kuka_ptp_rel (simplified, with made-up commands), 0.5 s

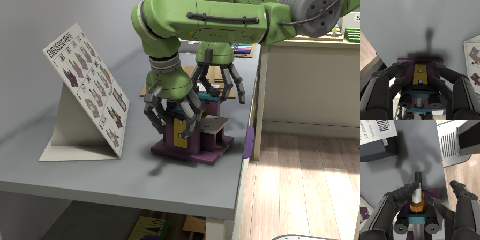R joints -46 8 32 64 131 132 11, 406 132 900, 0 -2 -100, -97 24 0, 63, tips 19 -8 147, 18 71 148, -18 19 146, -18 -34 148. L joints 27 -4 54 46 142 136 -89, 461 333 893, -7 -29 -96, 97 -24 0, 38, tips 18 27 146, 18 -27 147, -18 -27 147, -18 28 147. Torso joints 801. Base. Camera 276 1134 1229, 20 -91 -36, -98 -22 0

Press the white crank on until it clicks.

R: PTP_REL {A1 -0.76, A2 2.74, A3 -1.64, A4 -1.95, A5 0.90, A6 -1.38, A7 1.68}
R: GRIP(62.2)
R: SET_thumb({thumb_x -1.4, thumb_y 1.1, thumb_z -0.5})
L: PTP_REL {A1 -0.73, A2 -1.23, A3 0.48, A4 1.04, A5 0.02, A6 0.23, A7 0.65}
L: GRIP(38.5)
